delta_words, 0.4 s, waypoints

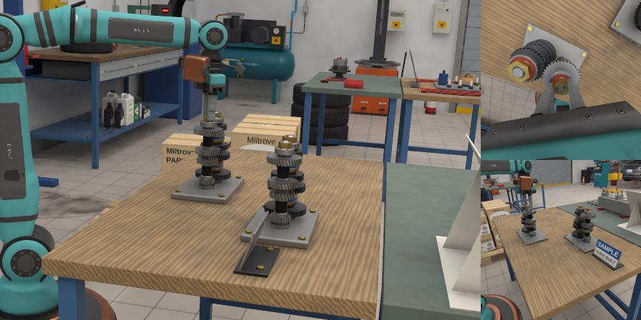R -75 304 1837, 0 100 0, 41 0 -91, 26. Base. Camera 536, 1 23 97, 100 -5 0

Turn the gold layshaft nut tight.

R left 1 up 1 tipaway 0 open 15 B500500500
